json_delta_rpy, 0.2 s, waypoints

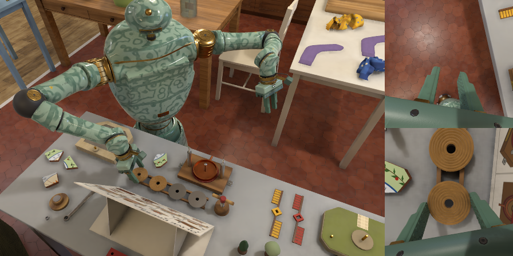R 426 -218 44, 15 22 -96, 82 -57 0, 66. L 474 373 202, 34 8 -94, 21 -98 0, 30. Base. Camera 1106 -293 1008, -61 29 -73, 44 90 -1

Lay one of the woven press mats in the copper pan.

{"right": {"position": {"x": -2.3, "y": 3.5, "z": 41.5}, "grip": 0.55}, "left": {"position": {"x": -0.4, "y": 0.1, "z": 0.3}}}
